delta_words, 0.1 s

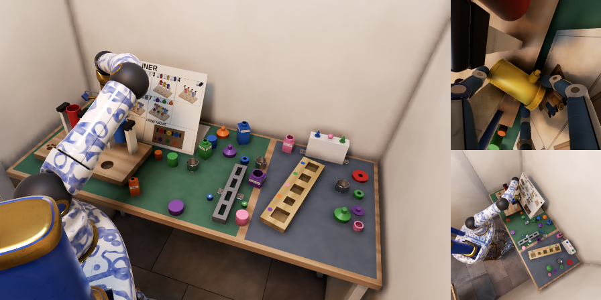R -382 770 993, -4 99 -11, 54 12 83, 83, tips 0 -75 146, 33 17 148, -33 18 148. Base. Camera 838, 3 66 75, 100 -5 0

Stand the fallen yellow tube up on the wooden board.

R right 0 close 15t500502500i493499499m507499499 B500500500
